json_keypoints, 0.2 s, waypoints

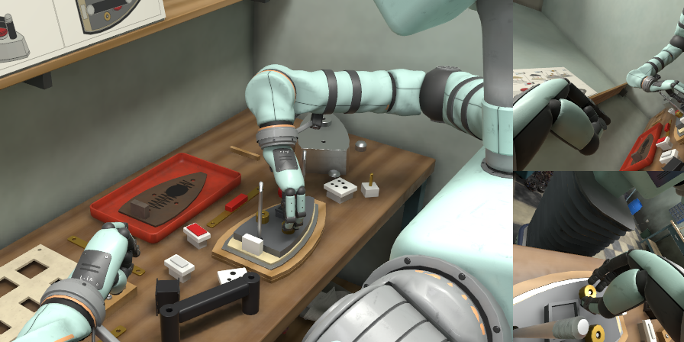R 434 -192 52, 0 1 -100, -73 69 0, 18, tips 14 24 104, 21 54 106, 4 55 105. L 451 131 166, 33 -78 -53, -20 49 -85, 0, tips 18 -37 67, 15 -39 104, 5 -37 62. Base. Camera -43 596 650, 49 -72 -49, -82 -58 3
{"right": {"points": [433.5, -193.1, 172.5, 447.9, -205.3, 52.4, 420.2, -179.1, 52.5], "thumb": [14.0, 23.9, 104.1], "index": [20.8, 54.4, 105.6], "middle": [4.4, 54.8, 105.3]}, "left": {"points": [411.0, 224.3, 229.3, 449.0, 135.4, 157.5, 453.1, 125.7, 174.5], "thumb": [17.9, -36.8, 67.5], "index": [14.9, -38.5, 104.1], "middle": [5.2, -36.7, 62.5]}, "base": [0.0, 0.0, 0.000]}

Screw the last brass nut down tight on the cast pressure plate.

{"right": {"points": [434.1, -191.1, 174.0, 453.7, -195.9, 54.0, 414.8, -186.3, 53.9], "thumb": [13.5, 23.4, 104.1], "index": [21.0, 55.3, 105.5], "middle": [4.4, 56.2, 105.3]}, "left": {"points": [410.9, 224.7, 229.2, 448.9, 135.7, 157.5, 453.0, 126.0, 174.5], "thumb": [17.8, -37.0, 67.4], "index": [14.9, -39.3, 104.6], "middle": [5.4, -36.2, 62.3]}}
